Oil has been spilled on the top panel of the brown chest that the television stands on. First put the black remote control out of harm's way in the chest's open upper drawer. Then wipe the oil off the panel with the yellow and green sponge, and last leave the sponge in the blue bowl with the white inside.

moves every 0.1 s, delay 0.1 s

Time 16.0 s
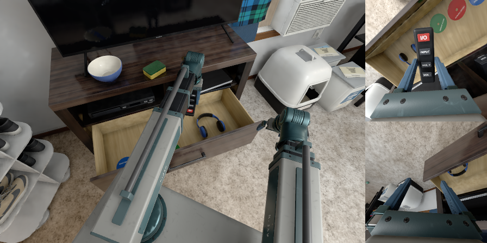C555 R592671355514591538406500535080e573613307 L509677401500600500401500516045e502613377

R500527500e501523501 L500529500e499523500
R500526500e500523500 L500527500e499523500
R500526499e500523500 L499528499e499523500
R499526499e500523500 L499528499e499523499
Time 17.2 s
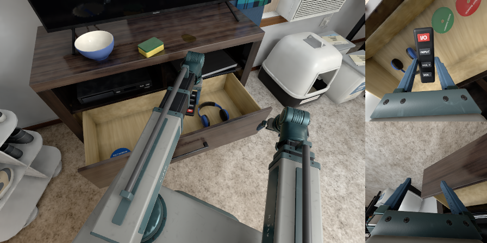C555 R592671355514591538406500535080e573613307 L509677401500600500401500516045e502613377

R500526499e500523500 L500527499e499523500
R500526499e500523500 L500528499e499523500
R499526500e500523500 L500527500e499523500
R499526500e500523501 L500528500e499523500
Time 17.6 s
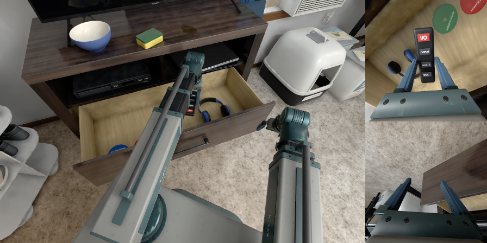C555 R592671355514591538406500535080e573613307 L509677401500600500401500516045e502613377

R500526500e500523501 L499528499e499523500
R500526499e501523501 L499528499e499523499
R500527499e501523501 L500528499e499523500
R500526499e500523500 L500527500e500523500
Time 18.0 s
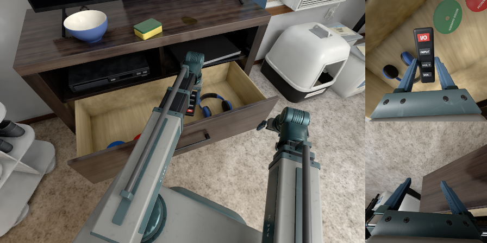C555 R592671355514591538406500535080e573613307 L508677401500600500401500516045e502613377

R500523500e500523499 L500524500e500523500
R500519499e499523496 L500521500e500523500
R500515499e499517497 L500516499e500517500
R500510500e500512499 L500510499e499512499
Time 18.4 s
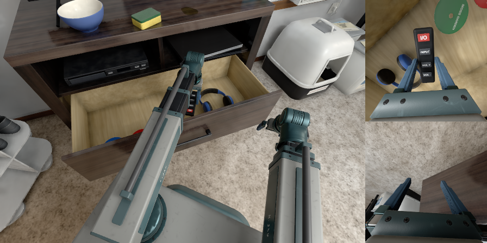C555 R592671355515591540406500535080e573614306 L509677401499600500401499516045e502614377

R500505500e500507501 L500505499e499507500
hold
hold
hold
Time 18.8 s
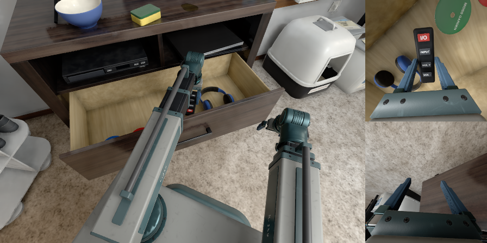C555 R592671355515591540406500535080e573614306 L509677401500600500401500516045e502614377

hold
R500500500 L500500500
R500505500e500506500 L500505500e499506500
R499513499e500514500 L500512500e499514500
